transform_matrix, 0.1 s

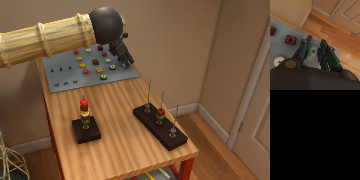R 855 125 43, 51 7 -86, 14 -99 0, 28. Base. Camera 305 -1060 803, 37 72 -59, 91 -42 5
matrix: 0.850 0.144 0.507 0.855 0.125 -0.990 0.073 0.125 0.512 0.001 -0.859 0.043; gripper: 0.028
base: 0.000 0.000 0.000

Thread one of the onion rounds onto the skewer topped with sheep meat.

matrix: 0.849 0.145 0.507 0.852 0.125 -0.989 0.073 0.107 0.513 0.001 -0.859 0.075; gripper: 0.025
